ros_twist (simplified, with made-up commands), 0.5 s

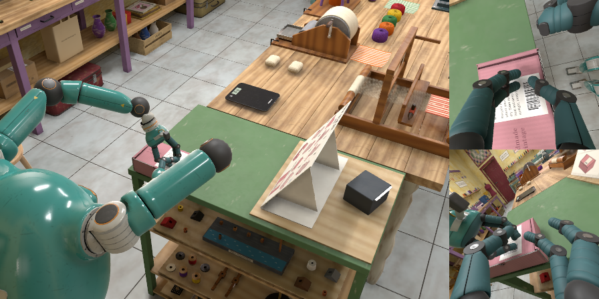R 503 -126 986, 98 9 -19, -1 -88 -48, 35, tips 0 -25 146, 12 47 147, -12 6 145. L 551 -61 939, 2 -53 -85, -95 25 -17, 11, tips 0 15 146, 12 -13 147, -12 -14 146. Base. Camera -504 -824 2057, 69 36 -63, 48 -88 2

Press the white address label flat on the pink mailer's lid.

right_twist: {linear: {x: 0.000, y: 0.000, z: 0.000}, angular: {x: 0.00, y: 0.00, z: 0.00}}
right_gripper: {position: 0.036}
right_thumb: {thumb_x: 0.000, thumb_y: 0.000, thumb_z: 0.000}
right_index: {index_x: 0.000, index_y: 0.000, index_z: 0.000}
right_middle: {middle_x: 0.000, middle_y: 0.000, middle_z: 0.000}
left_twist: {linear: {x: 0.085, y: -0.002, z: 0.003}, angular: {x: 0.00, y: 0.00, z: 0.00}}
left_gripper: {position: 0.011}
left_thumb: {thumb_x: 0.000, thumb_y: 0.000, thumb_z: 0.000}
left_index: {index_x: 0.000, index_y: 0.000, index_z: 0.000}
left_middle: {middle_x: 0.000, middle_y: 0.000, middle_z: 0.000}
cmd_vel: {linear: {x: 0.000, y: 0.000}, angular: {z: 0.000}}
